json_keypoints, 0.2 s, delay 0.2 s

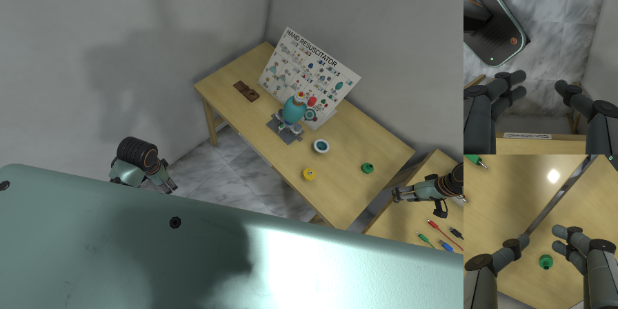R 383 -557 890, 0 0 -100, -7 100 0, 28, tips 0 -23 146, 12 22 147, -12 22 147. L 270 277 919, 0 0 -100, 62 79 0, 36, tips 0 27 145, 12 -27 147, -12 -26 146. Base. Camera 109 9 1605, 41 8 -91, 20 -98 0
{"right": {"points": [383.2, -557.6, 1009.8, 385.0, -581.3, 889.7, 381.7, -533.1, 889.9], "thumb": [0.0, -23.2, 145.7], "index": [11.5, 22.2, 146.9], "middle": [-11.5, 22.2, 146.7]}, "left": {"points": [269.6, 277.0, 1039.3, 286.9, 299.2, 919.3, 252.1, 255.0, 919.3], "thumb": [0.0, 26.9, 145.0], "index": [11.5, -26.6, 146.6], "middle": [-11.5, -26.3, 146.4]}, "base": [0.0, 0.0, 0.000]}

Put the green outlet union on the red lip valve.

{"right": {"points": [384.1, -556.6, 1009.9, 385.9, -580.3, 889.9, 382.6, -532.3, 890.0], "thumb": [0.0, -23.2, 145.9], "index": [11.5, 21.8, 147.1]}, "left": {"points": [270.8, 278.0, 1038.7, 287.9, 300.2, 918.7, 253.2, 255.9, 918.8], "thumb": [0.0, 26.8, 145.0], "index": [11.5, -26.7, 146.6], "middle": [-11.5, -26.4, 146.3]}, "base": [-4.5, -84.0, 0.202]}
